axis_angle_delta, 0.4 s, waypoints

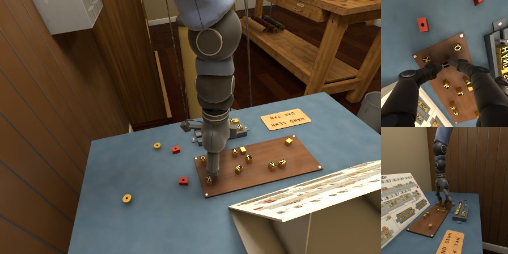R 240 -836 46, 0 1 -100, -14 99 1, 64, tips 0 -16 177, 15 16 179, -15 125 156. Base. Camera 353 -1179 528, -34 65 -68, 92 38 -10

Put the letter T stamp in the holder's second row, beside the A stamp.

position: -0.4 3.0 4.4; gripper: 4.9; thumb: 0.0 0.7 -0.2; index: 0.0 -1.3 -0.5; middle: 0.0 0.1 -0.1
base: 0.0 0.0 0.0
